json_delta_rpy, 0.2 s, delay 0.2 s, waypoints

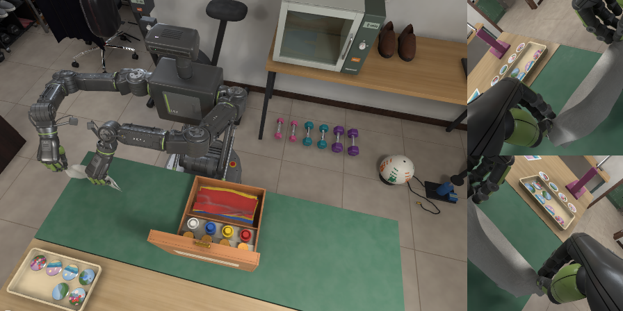R 472 -370 902, 1 0 -100, 97 25 1, 0, tips 14 41 123, 17 54 125, 4 53 125, -13 47 122, -28 49 110. L 482 -197 903, 0 0 -100, -91 41 0, 0, tips 13 -43 122, 23 -53 126, 4 -55 126, -12 -48 122, -28 -50 109. Base. Camera 861 398 1864, -53 -12 -84, -24 97 1

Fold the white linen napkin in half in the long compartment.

{"right": {"position": {"x": -7.5, "y": 8.2, "z": 40.4}, "rotation": {"roll": 0.0, "pitch": -0.4, "yaw": 2.8}, "thumb": {"thumb_x": 5.2, "thumb_y": 28.7, "thumb_z": -14.6}, "index": {"index_x": 3.1, "index_y": -18.1, "index_z": -8.3}, "middle": {"middle_x": 1.1, "middle_y": -8.9, "middle_z": -4.7}, "ring": {"ring_x": 0.0, "ring_y": 0.4, "ring_z": 0.0}, "little": {"little_x": 0.1, "little_y": 0.4, "little_z": 0.0}}, "left": {"position": {"x": -11.1, "y": 9.4, "z": 41.5}, "rotation": {"roll": -0.4, "pitch": 0.0, "yaw": 2.8}, "thumb": {"thumb_x": 5.4, "thumb_y": -26.1, "thumb_z": -13.8}, "index": {"index_x": -3.7, "index_y": 17.9, "index_z": -9.2}, "middle": {"middle_x": 0.5, "middle_y": 10.3, "middle_z": -5.3}, "ring": {"ring_x": 0.0, "ring_y": 0.1, "ring_z": 0.0}, "little": {"little_x": 0.2, "little_y": -0.9, "little_z": 0.0}}, "base": {"forward": -0.3, "left": 0.0, "turn_left": 0.0}}
